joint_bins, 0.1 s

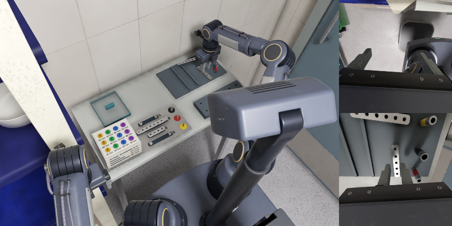R joints 36 47 36 70 -49 72 -1, 558 -380 911, 0 0 -100, 13 -99 0, 22. L joints -34 -36 -17 119 -29 101 16, 191 311 1124, 0 0 -100, 0 -100 0, 110. Torso joints 515. Base. Camera -126 276 1944, 45 -31 -84, -52 -85 4

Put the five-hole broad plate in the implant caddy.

128 128 128 127 128 128 128 51 128 128 128 128 128 128 128 255 128 128 128 128
